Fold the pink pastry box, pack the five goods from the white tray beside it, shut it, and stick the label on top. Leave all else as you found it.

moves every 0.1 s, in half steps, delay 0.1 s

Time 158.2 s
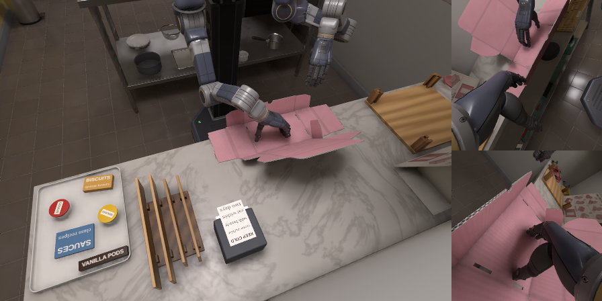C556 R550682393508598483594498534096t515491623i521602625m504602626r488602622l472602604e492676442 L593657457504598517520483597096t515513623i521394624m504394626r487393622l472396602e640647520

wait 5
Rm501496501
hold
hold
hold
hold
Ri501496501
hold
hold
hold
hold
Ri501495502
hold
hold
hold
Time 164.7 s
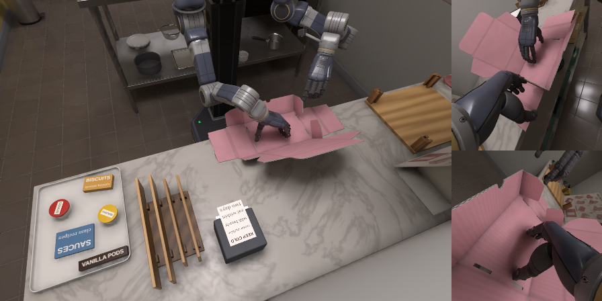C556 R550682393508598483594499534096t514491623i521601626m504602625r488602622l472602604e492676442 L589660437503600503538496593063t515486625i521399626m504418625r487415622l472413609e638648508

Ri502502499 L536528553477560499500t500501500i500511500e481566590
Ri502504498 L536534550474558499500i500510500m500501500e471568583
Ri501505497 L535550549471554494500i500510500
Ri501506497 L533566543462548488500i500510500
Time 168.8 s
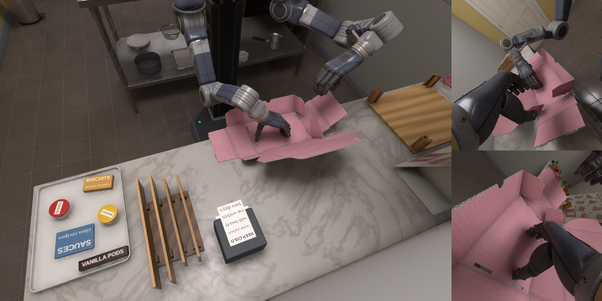C556 R550682393508598483594498534096t514491623i521603625m504602625r488602622l472602604e492676442 L594641415492597479595514529052t515486624i521420626m504419626r487419622l473417609e634637492

R492482506506502505500i501500501 Lt500518500i500483500m500482500r500482500l499484496
R483452504505502504500m502504500 Lt500517500i500483500m500483500r500483500l500486495
R472428503503502500500t499498501i500503500m500502500r500501500 Li500490499l500493497
R457426501504502499500t497497501i500503499
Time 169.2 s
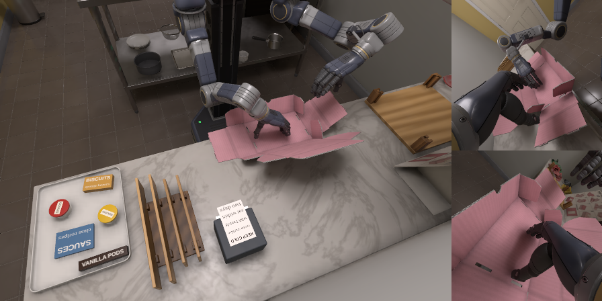C556 R549678394505599487595500533096t518492622i522602625m505605625r487606622l473603603e493674440 L594642414492598479595514529084t515502625i521404626m504404626r487403622l472403606e634637492

R442430495506502498500e464466460 Lt500501500
R427446484508504497500t498498500m499500500e431468456 L480506490502498496500
R410464474509506496500e417474463 L454514474504498492500
R398480467509510496500e413482474 L438520468506498491500
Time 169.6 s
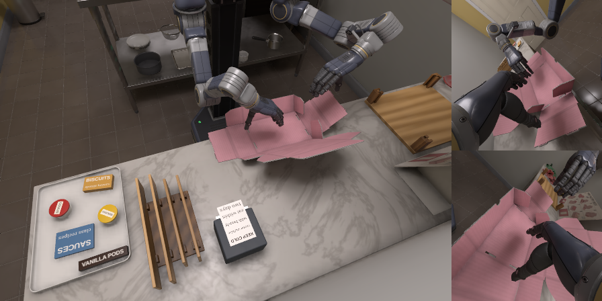C556 R537663392506599490595497531096t515489623i521602625m505606625r487607622l473603603e485667432 L593642414493598480595513529091t515506625i521400625m504400625r487400622l472400605e633636491

R390496463510512497500e412486484 L435520468506498491500
R390502460510514497500e417486491 L438520468504498492500
R395506460509514499500e422482494 L438520468504498492500
R416516447508514497500e430476496 L446534472504500492500
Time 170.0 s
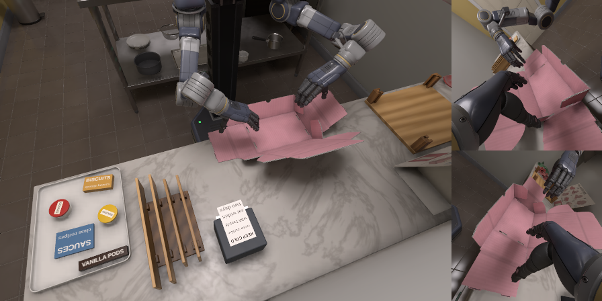C556 R514661385508600497597493522096t515488623i521602626m504606625r487607622l473603603e466663428 L579646407500599484595505531091t515506625i521400625m504400625r487400622l472400605e628634483

R443528430507516495500e441466493 L455552478503500493500
R473538421504516495500e469466490 L473572487
R501544418501516494500e501468484 L492582496
R518548418498514494500 L501588502500500500500
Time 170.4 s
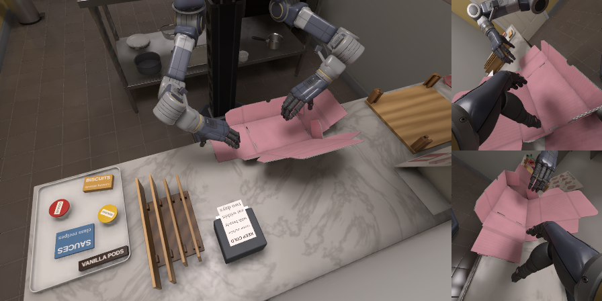C556 R500666370511599502599489510096t515488623i521602626m504606625r487607622l473603603e454657426 L570657401505599487595500531091t515506625i521400625m504400625r487400622l472400605e623636477

R522548420498512494500 L501586504
R515532445498508497500 L500578503
R508512480497504500500 L500566503e497534512
L500554503e497524510
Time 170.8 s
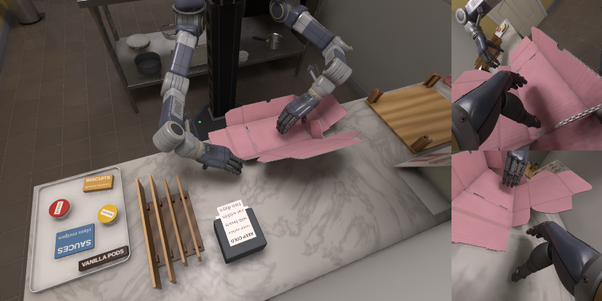C556 R503676354515599502599485501096t515488623i521602626m504606625r487607622l473603603e459649422 L570676401505599487595500531091t515506625i521400625m504400625r487400622l472400605e622648480

R502498503 L500544503
L502532503
L501532502
L503532500i502499500
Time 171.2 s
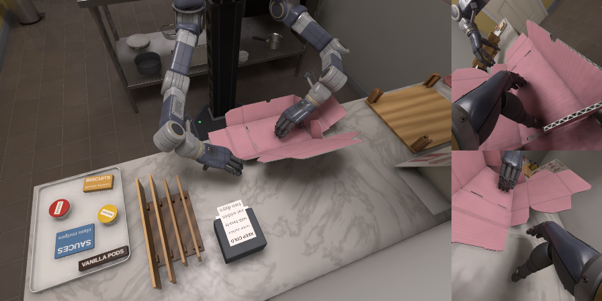C556 R504676354515599500599485501096t515488623i521602626m504606625r487607622l473603603e460648422 L569682401503599485595501532092t513507624i519400625m504400625r487400622l472400605e622651482

Lt503499500
Li503499500m500499500
hold
R502500499
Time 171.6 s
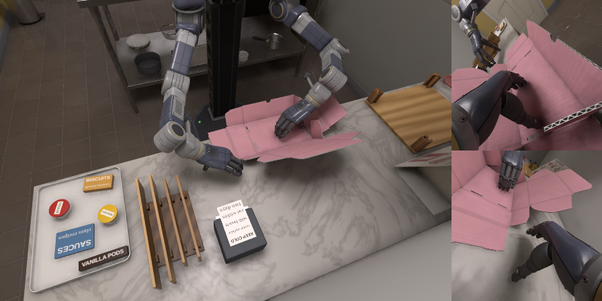C556 R504676354515599500599485501096t515488623i521602626m504606625r487607622l473603603e460648422 L569682401503599485595502532092t513507624i520401625m504400625r487400622l472400605e622651482

R502500496 Lt503498501i503499501
hold
Lt504498501i503498500
R502500499
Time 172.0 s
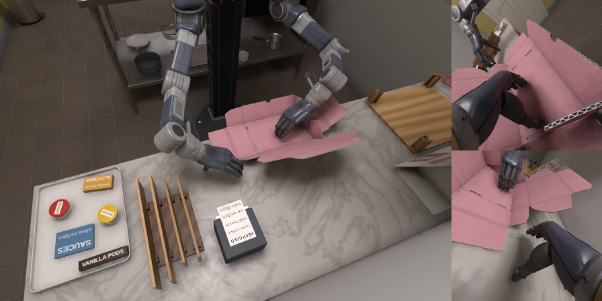C556 R504676353515599500599485501096t515488623i521602626m504606625r487607622l473603603e460648422 L570682401503599485595502532092t514507624i520401626m504400625r487400622l472400605e622651482

Lt502497501i502496499m500501500
Rt501500500i500505498 Lt501492502i501498500m500502501
Rt521512502i501512495m500504500r500501500 Lt501490502i501500500
Rt550542495i502523489m500514497r499509497l498504498
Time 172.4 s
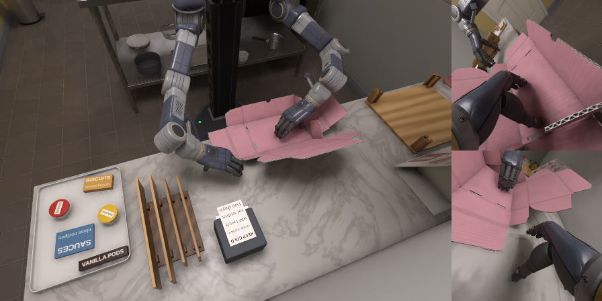C556 R504676353515599500599485501096t515488623i521602626m504606625r487607622l473603603e460648422 L570682401504599485595501532092t514507624i520400626m504400625r487400622l472400605e622651482

Rt559571477i504535478m500528492r498520491l495508495 Li501501500
Rt534589457i504530478m500536484r497525487l491514489
Rt496578456i504523479m500531481r496523485l491513488
Rt480548471i502510489m501513490r497514489l492514485
